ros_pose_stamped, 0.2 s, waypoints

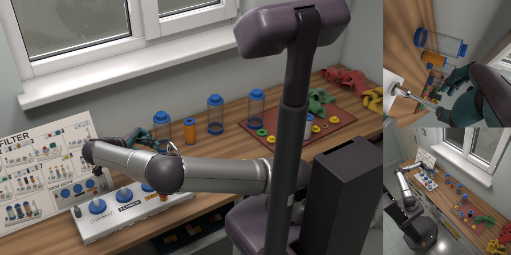R 507 213 956, -35 -81 -47, 92 -40 0, 26, tips 15 26 124, 23 67 125, 6 68 125, -10 40 66, -22 39 59. Base. Camera -507 595 1868, 70 -37 -61, -49 -87 -4
pose: {position: {x: 0.5071, y: 0.2127, z: 0.9561}, orientation: {x: 0.716, y: 0.470, z: -0.432, w: 0.284}}
gripper: {position: 0.0261}
thumb: {thumb_x: 0.0150, thumb_y: 0.0263, thumb_z: 0.1241}
index: {index_x: 0.0233, index_y: 0.0671, index_z: 0.1250}
middle: {middle_x: 0.0061, middle_y: 0.0677, middle_z: 0.1248}
ring: {ring_x: -0.0098, ring_y: 0.0402, ring_z: 0.0658}
little: {little_x: -0.0216, little_y: 0.0394, little_z: 0.0591}
base: {forward: 0.0000, left: 0.0000, turn_left: 0.000}

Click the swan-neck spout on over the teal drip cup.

pose: {position: {x: 0.5064, y: 0.2119, z: 0.9689}, orientation: {x: 0.724, y: 0.467, z: -0.427, w: 0.274}}
gripper: {position: 0.0310}
thumb: {thumb_x: 0.0150, thumb_y: 0.0233, thumb_z: 0.1240}
index: {index_x: 0.0233, index_y: 0.0701, index_z: 0.1250}
middle: {middle_x: 0.0061, middle_y: 0.0697, middle_z: 0.1248}
ring: {ring_x: -0.0099, ring_y: 0.0400, ring_z: 0.0658}
little: {little_x: -0.0214, little_y: 0.0395, little_z: 0.0588}
base: {forward: 0.0000, left: -0.0001, turn_left: 0.000}
